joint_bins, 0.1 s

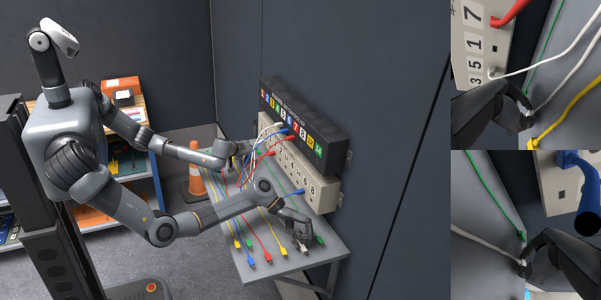R joints 31 13 -21 60 -36 -71 41, 684 -328 20, -5 -61 -79, 93 -30 18, 4, tips 16 32 124, 25 61 125, 6 44 75, -13 40 67. L joints 30 17 -41 72 -26 -77 43, 664 206 22, 9 62 -78, -98 -6 -17, 4, tips 16 -32 124, 25 -60 125, 6 -44 75, -13 -40 66. Torso joints 707. Base. Camera 275 -961 870, 21 81 -55, 96 -28 -4

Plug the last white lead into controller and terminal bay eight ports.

128 128 128 128 128 128 128 1 128 132 127 128 124 126 128 128 126 128 128 127 128 128 128 128 128 128 128 0 129 123 127 128 133 127 128 128 127 128 128 127 128 128 128 128
